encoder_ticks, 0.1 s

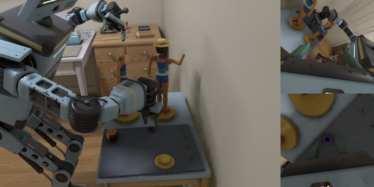R joints 101 28 -82 84 74 -78 -8, 576 -118 51, 7 14 -99, 90 -44 0, 46. L joints 98 91 -55 122 151 -62 -19, 387 261 365, 9 -90 -43, -71 -36 60, 110. Torso joints 354. Base. Camera 595 -1066 741, -6 87 -49, 100 4 -5
3193,2366,1118,3005,2887,1159,1952,46,3167,3078,1428,3442,3761,1341,1832,110,354,0,0,2048

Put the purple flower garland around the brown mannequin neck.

3189,2365,1117,3001,2884,1163,1950,46,3167,3078,1428,3442,3761,1341,1832,110,354,0,0,2048
